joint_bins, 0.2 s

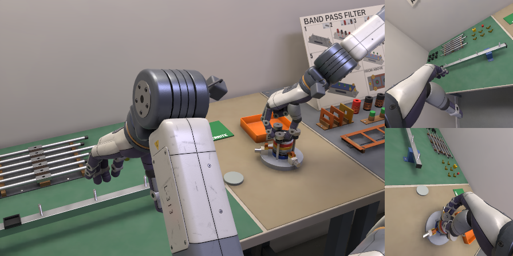R joints 117 34 -119 121 -115 54 -103, 502 -60 96, 0 -1 -100, 93 37 -1, 23, tips 15 26 124, 24 64 125, 6 65 126, -11 43 56, -22 42 51. L joints 21 78 18 116 80 -97 21, 438 445 241, 0 0 -100, -100 0 0, 96, tips 15 12 123, 21 -106 124, 4 -106 125, -13 -107 122, -28 -104 102. Torso joints 634. Base. Camera -8 771 665, 61 -62 -50, -72 -70 -1

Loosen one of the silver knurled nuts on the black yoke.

129 103 131 123 137 178 206 66 128 129 128 128 128 128 128 128 128 128 128 128 128 128 128 128 128 128 128 128 128 128 255 128 128 128 128 128 128 128 128 128 128 128 128 128 128 128 128 128 128 128
